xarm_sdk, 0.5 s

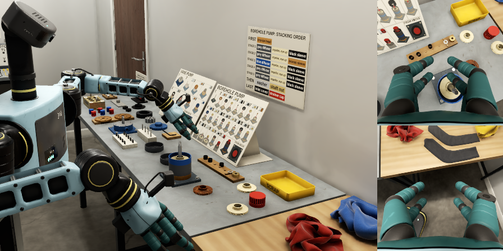R 476 -329 240, 60 22 -77, 34 -94 0, 56, tips 19 -36 131, 19 36 131, -19 36 131, -19 -36 131. L 453 523 181, 64 9 -77, 14 -99 0, 24, tips 19 21 131, 19 -20 131, -19 -22 131, -19 22 131. Base. Camera 549 -1050 708, -6 95 -30, 100 7 0
right.set_servo_cartesian([475.8, -329.5, 240.4, -179.8, -40.0, 19.7])
right.set_gripper_position(430)
right.move_thumb(18.6, -36.5, 130.8)
right.move_index(18.6, 36.2, 131.1)
right.move_middle(-18.6, 36.0, 131.1)
right.move_ring(-18.6, -36.4, 131.1)
left.set_servo_cartesian([453.1, 523.5, 181.1, 179.9, -40.0, 7.8])
left.set_gripper_position(185)
left.move_thumb(18.6, 20.8, 130.6)
left.move_index(18.6, -19.7, 130.6)
left.move_middle(-18.6, -22.3, 131.0)
left.move_ring(-18.6, 22.2, 131.0)
base.move(0.0, 0.0, 0.0)

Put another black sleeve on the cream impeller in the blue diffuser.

right.set_servo_cartesian([476.5, -328.7, 240.3, -179.8, -39.9, 19.7])
right.set_gripper_position(434)
right.move_thumb(18.6, -36.7, 130.8)
right.move_index(18.6, 36.9, 130.8)
right.move_middle(-18.6, 36.9, 130.9)
right.move_ring(-18.6, -36.1, 131.3)
left.set_servo_cartesian([521.6, 613.1, 97.2, 179.8, -40.2, 10.5])
left.set_gripper_position(211)
left.move_thumb(18.6, 21.7, 130.7)
left.move_index(18.6, -21.5, 131.0)
left.move_middle(-18.6, -22.2, 131.3)
left.move_ring(-18.6, 21.8, 131.2)
